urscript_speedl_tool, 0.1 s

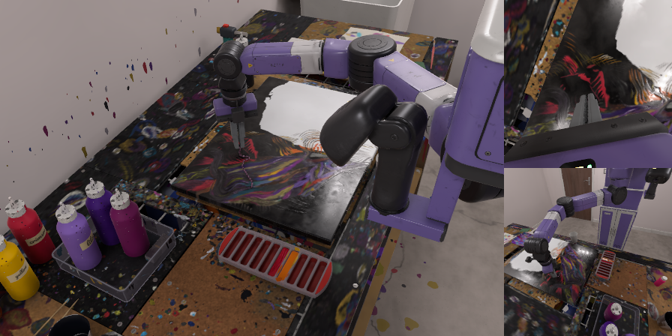R -81 813 1012, 0 100 -1, 97 0 22, 5. Camera 880, -4 67 74, 100 5 0

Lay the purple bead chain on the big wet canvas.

speedl(in_tool([0.038, 0.003, 0.052, 0.00, 0.00, 0.00]), a=5)
rq_move(239)
